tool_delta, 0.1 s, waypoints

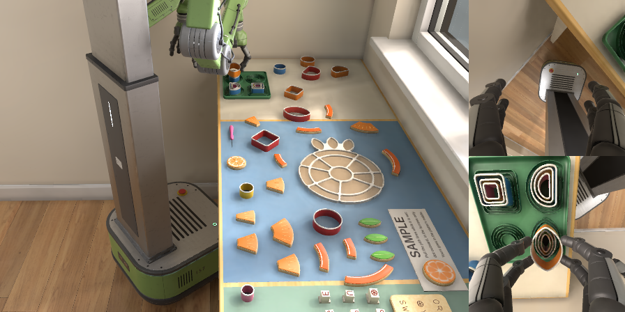R 11 763 1608, -1 100 0, -100 -1 -3, 44, tips 18 -30 146, 18 29 146, -18 29 146, -18 -29 146. L -174 758 1670, 0 100 0, 70 0 -72, 126, tips 18 74 147, 18 -74 147, -18 -74 147, -18 74 147. Base. Camera 825, 1 60 80, 100 -2 0

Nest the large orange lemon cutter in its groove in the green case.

R500501500500500500496t500501499i500497499m500497499r500504499 L500500500500500500500 B499500500
